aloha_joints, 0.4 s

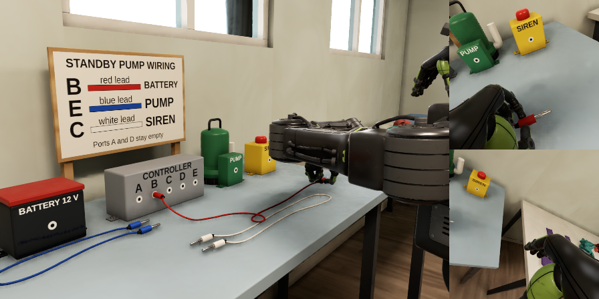R joints 112 64 -66 95 -96 101 -151, 463 -366 304, 0 0 -100, 100 0 0, 96, tips 15 -12 123, 21 106 124, 4 106 125, -13 107 122, -28 104 102. L joints 87 2 -92 74 47 -81 114, 594 -80 23, 16 -27 -95, -86 -51 0, 2, tips 18 -34 106, 19 -58 108, 7 -44 64, -10 -42 57, -22 -41 52. Torso joints 298. Base. Camera -300 665 352, 89 -41 -19, -42 -91 0
[1.518, 0.028, -1.603, 1.293, 0.820, -1.422, 1.984, 0.03, 0.018, -0.034, 0.106, 0.019, -0.058, 0.108, 0.007, -0.044, 0.064, -0.010, -0.042, 0.057, -0.022, -0.041, 0.052, 1.948, 1.125, -1.145, 1.657, -1.672, 1.762, -2.643, 1.00, 0.015, -0.012, 0.123, 0.021, 0.106, 0.124, 0.004, 0.106, 0.125, -0.013, 0.107, 0.122, -0.028, 0.104, 0.102, 0.298, 0.000, 0.000, 0.000]

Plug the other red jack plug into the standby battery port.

[1.558, 0.244, -1.571, 1.562, 0.884, -1.582, 2.141, 0.00, 0.018, -0.035, 0.105, 0.020, -0.053, 0.106, 0.007, -0.044, 0.064, -0.010, -0.042, 0.058, -0.021, -0.040, 0.054, 1.949, 1.124, -1.144, 1.655, -1.672, 1.764, -2.645, 1.00, 0.015, -0.012, 0.123, 0.021, 0.106, 0.124, 0.004, 0.106, 0.125, -0.013, 0.107, 0.122, -0.028, 0.104, 0.102, 0.297, 0.000, 0.000, 0.000]
